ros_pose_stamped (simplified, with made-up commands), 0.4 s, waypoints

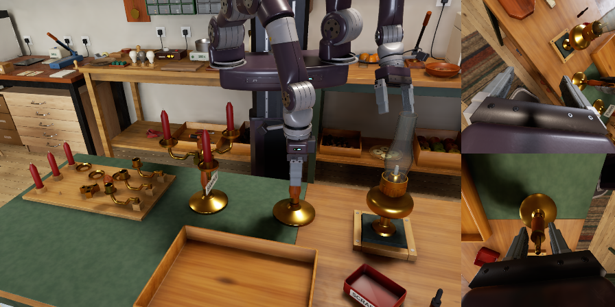R 480 9 127, 1 0 -100, -100 7 -1, 42. L 301 313 235, 55 5 -83, 43 -87 24, 94. Base. Camera 1247 -93 633, -87 -8 -49, -6 100 -5
right_pose: {position: {x: 0.4796, y: 0.0087, z: 0.1267}, orientation: {x: -0.680, y: 0.733, z: 0.000, w: 0.004}}
right_gripper: {position: 0.0422}
left_pose: {position: {x: 0.3009, y: 0.3135, z: 0.2353}, orientation: {x: 0.924, y: 0.248, z: 0.285, w: 0.051}}
left_gripper: {position: 0.0940}
base: {forward: 0.0000, left: 0.0000, turn_left: 0.000}

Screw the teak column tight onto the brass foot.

right_pose: {position: {x: 0.4792, y: 0.0097, z: 0.1263}, orientation: {x: -0.931, y: 0.366, z: 0.000, w: 0.004}}
left_pose: {position: {x: 0.3010, y: 0.3134, z: 0.2352}, orientation: {x: 0.924, y: 0.248, z: 0.286, w: 0.050}}
base: {forward: 0.0000, left: -0.0001, turn_left: 0.000}
